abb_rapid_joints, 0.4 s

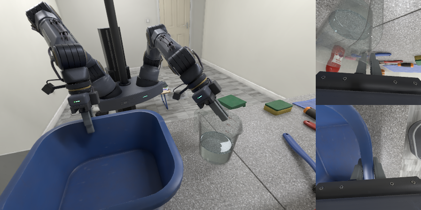R joints 9 28 8 82 -31 61 -64, 554 -305 121, 19 -6 -98, -94 29 -19, 21. L joints -30 69 -28 39 -29 55 66, 762 78 125, 58 32 -74, -55 83 -7, 8. Torso joints 490. Camera 1020 -298 423, -76 41 -51, 51 86 -7
T_ROB_R: MoveAbsJ [9.1,27.9,8.4,82.5,-30.6,60.8,-63.7], vmax, fine, tool0;
T_ROB_R: g_MoveTo 21.1;
T_ROB_L: MoveAbsJ [-30.2,69.0,-28.0,38.6,-28.5,54.9,65.8], vmax, fine, tool0;
T_ROB_L: g_MoveTo 7.9;
Set_torso [490.0];

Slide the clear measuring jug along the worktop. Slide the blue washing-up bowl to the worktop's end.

T_ROB_R: MoveAbsJ [8.8,27.5,8.3,82.9,-30.9,60.3,-63.2], vmax, fine, tool0;
T_ROB_R: g_MoveTo 0.0;
T_ROB_L: MoveAbsJ [-30.3,68.8,-28.1,39.2,-28.6,54.2,66.1], vmax, fine, tool0;
T_ROB_L: g_MoveTo 0.2;
